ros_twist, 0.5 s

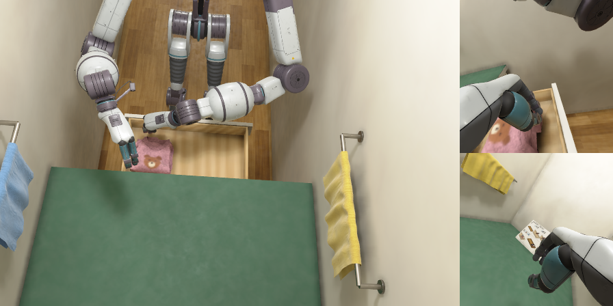R 699 -201 1075, 37 17 -91, 83 37 41, 34, tips 21 31 153, 30 85 155, 6 85 154. L 419 -158 802, -26 -10 -96, -26 96 -3, 0, tips 21 -50 153, 30 -65 155, 6 -63 154. Base. Camera 1339 0 2385, -46 9 -88, -2 99 11

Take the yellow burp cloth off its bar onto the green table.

right_twist: {linear: {x: 0.045, y: 0.013, z: 0.026}, angular: {x: 0.02, y: -0.03, z: 0.02}}
right_gripper: {position: 0.034}
right_thumb: {thumb_x: 0.000, thumb_y: 0.000, thumb_z: 0.000}
right_index: {index_x: 0.000, index_y: 0.000, index_z: 0.000}
right_middle: {middle_x: 0.000, middle_y: 0.000, middle_z: 0.000}
left_twist: {linear: {x: -0.028, y: -0.017, z: -0.064}, angular: {x: 0.04, y: 0.11, z: -0.32}}
left_gripper: {position: 0.000}
left_thumb: {thumb_x: 0.000, thumb_y: 0.000, thumb_z: 0.000}
left_index: {index_x: 0.000, index_y: 0.000, index_z: 0.000}
left_middle: {middle_x: 0.000, middle_y: 0.000, middle_z: 0.000}
cmd_vel: {linear: {x: 0.000, y: 0.000}, angular: {z: 0.000}}
